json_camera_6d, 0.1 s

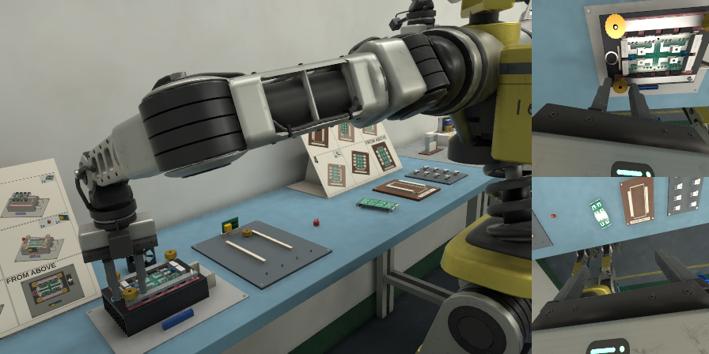R 396 -266 1023, 7 96 28, 75 -24 62, 110. L -228 187 659, 8 96 28, 91 -18 36, 31. Base. Camera 428, -7 -96 -28
{"right": {"position": [0.396, -0.266, 1.023], "rotation": [-0.662, -0.166, 0.731, 0.746, -0.241, 0.620], "gripper": 0.110}, "left": {"position": [-0.228, 0.187, 0.659], "rotation": [-0.398, -0.229, 0.888, 0.914, -0.181, 0.363], "gripper": 0.031}, "base": [0.000, 0.000, 0.000]}

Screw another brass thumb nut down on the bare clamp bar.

{"right": {"position": [0.396, -0.266, 1.023], "rotation": [-0.662, -0.166, 0.731, 0.746, -0.242, 0.620], "gripper": 0.110}, "left": {"position": [-0.228, 0.187, 0.659], "rotation": [-0.183, -0.263, 0.947, 0.980, -0.124, 0.155], "gripper": 0.011}, "base": [0.000, 0.000, 0.000]}
